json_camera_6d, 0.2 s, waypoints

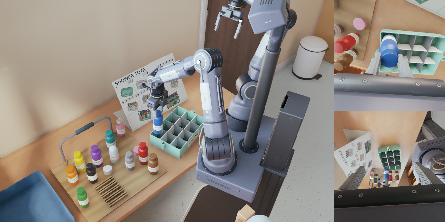R 306 -408 1763, -24 87 43, 77 44 -46, 110. L -43 10 1694, 1 72 70, 57 -58 59, 35. Base. Camera 1412, 0 -72 -70
{"right": {"position": [0.306, -0.408, 1.763], "rotation": [0.590, -0.225, 0.775, 0.771, 0.442, -0.459], "gripper": 0.110}, "left": {"position": [-0.043, 0.010, 1.694], "rotation": [-0.821, -0.395, 0.413, 0.571, -0.575, 0.585], "gripper": 0.035}, "base": [0.000, 0.000, 0.000]}

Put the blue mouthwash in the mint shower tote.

{"right": {"position": [0.306, -0.408, 1.763], "rotation": [0.590, -0.225, 0.775, 0.771, 0.442, -0.459], "gripper": 0.110}, "left": {"position": [-0.043, 0.044, 1.726], "rotation": [-0.821, -0.395, 0.413, 0.571, -0.576, 0.585], "gripper": 0.023}, "base": [0.000, 0.000, 0.000]}
